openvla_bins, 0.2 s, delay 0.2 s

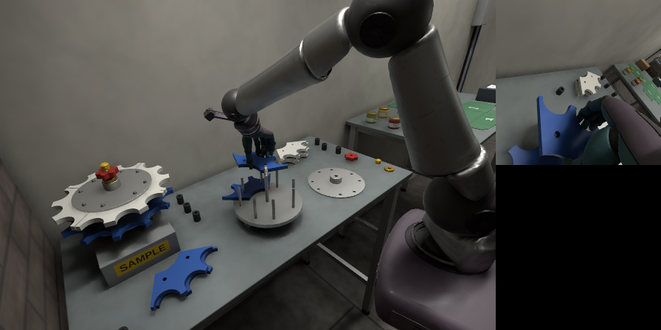R 23 -18 815, 8 87 49, 40 -47 79, 54, tips 14 10 124, 20 82 125, 4 77 125, -12 82 121, -28 76 109. Base. Camera 1374, -8 -87 -48

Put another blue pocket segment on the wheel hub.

151 132 119 130 151 140 105 129 126 129 128 129 128 128 128 128 128 128 128 128 128 128 128 128 128
